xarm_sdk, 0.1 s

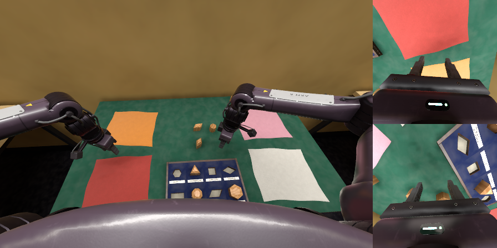R 444 -186 918, -1 0 -100, -88 47 1, 64. L 380 349 943, 0 0 -100, 30 95 0, 53. Base. Head 0 54. Camera 128 1 1505, 58 0 -82, 0 -100 0
right.set_servo_cartesian([444.1, -186.1, 918.4, 179.7, -0.1, -117.8])
right.set_gripper_position(495)
left.set_servo_cartesian([379.7, 349.3, 942.6, 179.9, -0.3, 162.7])
left.set_gripper_position(406)
base.move(0.0, 0.0, 0.0)
head.move(0.1, 54.5)

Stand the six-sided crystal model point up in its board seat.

right.set_servo_cartesian([491.7, -178.6, 918.1, 180.0, 0.0, -118.1])
left.set_servo_cartesian([379.6, 349.4, 942.5, 180.0, -0.3, 162.7])
base.move(-0.1, 0.0, 0.0)
head.move(-0.1, 54.5)
